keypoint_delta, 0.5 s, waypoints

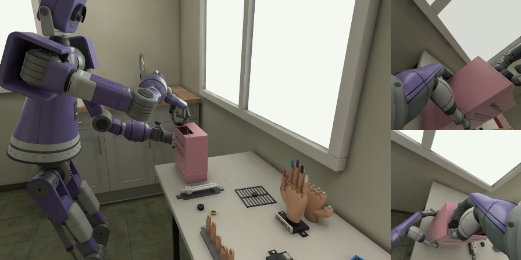R -74 371 1179, 0 100 -1, 100 0 -8, 24, tips 15 25 124, 24 64 125, 7 64 125, -10 40 66. L -48 493 1194, 32 8 -94, -95 0 -32, 96, tips 14 14 122, 21 -106 124, 4 -99 126, -13 -99 122. Base. Camera 607, 0 33 94, 100 0 0

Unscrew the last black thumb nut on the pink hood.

R501501499513499492487499509t501510498i499491498m499492498r500500500 L500500500509500503492501498t500475505i500511504m501511500r500505500 B500500500
